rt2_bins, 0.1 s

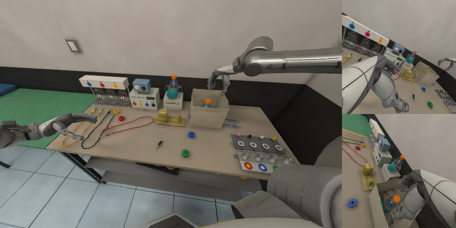R 569 -420 296, 0 0 -100, 97 24 0, 59, tips 12 13 134, 25 88 136, 7 88 135, -11 89 132. L 571 226 223, -30 -87 -39, -95 32 0, 91, tips 10 2 133, 25 -104 136, 6 -105 135, -11 -106 132. Base. Head -18 42. Camera 134 -26 608, 71 -23 -67, -31 -95 0

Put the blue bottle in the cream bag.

1 128 128 128 128 128 128 110 128 128 128 128 128 128 128 128 128 128 128 128 128 128 128 128 128 128 32 128 128 128 128 128 128 128 128 128 128 128 128 128 128 128 128 128
